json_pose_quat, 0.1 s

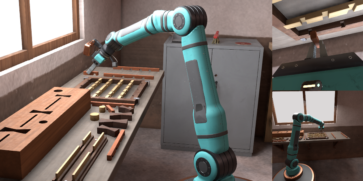R 656 -580 81, 63 -11 -76, 17 99 0, 13. Camera 369 1407 546, 2 -96 -28, -100 -2 1
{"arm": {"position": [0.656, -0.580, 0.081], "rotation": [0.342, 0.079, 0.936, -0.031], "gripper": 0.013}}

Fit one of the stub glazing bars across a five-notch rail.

{"arm": {"position": [0.657, -0.520, 0.077], "rotation": [0.341, 0.079, 0.936, -0.028], "gripper": 0.000}}
